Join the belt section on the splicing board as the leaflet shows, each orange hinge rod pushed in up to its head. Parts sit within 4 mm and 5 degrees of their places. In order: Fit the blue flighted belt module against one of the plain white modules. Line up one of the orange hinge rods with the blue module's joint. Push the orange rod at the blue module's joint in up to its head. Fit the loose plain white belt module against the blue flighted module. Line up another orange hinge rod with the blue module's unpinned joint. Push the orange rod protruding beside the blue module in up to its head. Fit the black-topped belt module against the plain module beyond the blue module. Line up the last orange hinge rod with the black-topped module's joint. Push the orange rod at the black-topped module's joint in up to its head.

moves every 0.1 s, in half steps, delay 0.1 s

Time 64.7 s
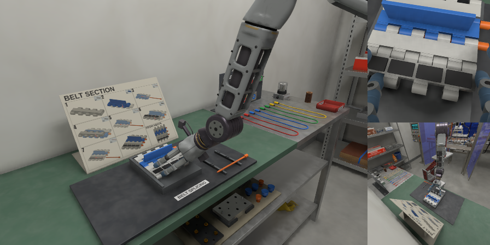C523 R488600422442568546561499579126t518427647i518574647m482564651r482436651e558470380

Rm500491502r500509502
Rm500493502r500507502
Rt500502500i500498500m500501499r500499499
R500502504t500504501i500496501m500503498r500497498
Rt500509502i500489503m500496500r500504500
R500502504t500512503i500482505m500488502r500513502
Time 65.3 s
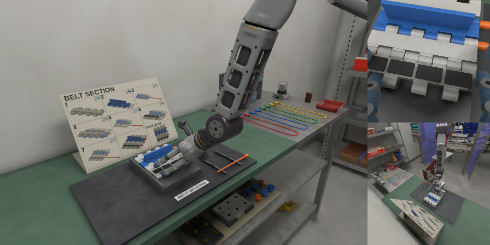C523 R488600423442568546561499579124t518430647i518570648m482566650r482433649e558470380

Rt500498499i500501499m500506497r500494497
Rm500508496r500492496
Rm500510496r500491496
Ri500506498m500505498r500496498
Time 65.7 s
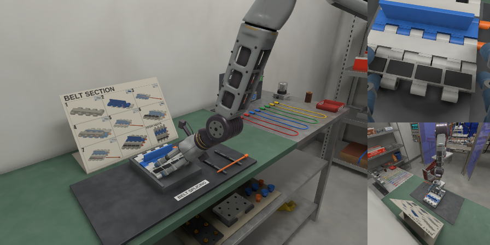C523 R488600423442568546561499579124t518429647i518569647m482571647r482428646e558470380

Rm500501500r500499500
Rr500501501
hold
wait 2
R502486498
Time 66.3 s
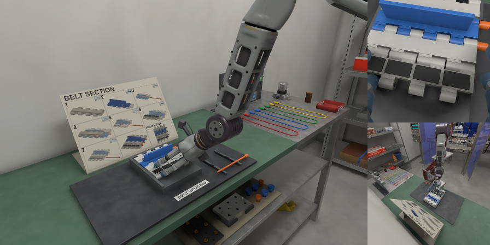C523 R488600423442568546561499579126t518428646i518572647m482572647r482428647e558470380

R504470498500498500500t500502500i500499500m500498500r500501500
R514456498500492500500t500506500i500495500m500495500r500505500
R527454503500484502500t500509500i500492500m500492500r500508500
R539464508498476504500t500510500i500490500m500490500r500510500
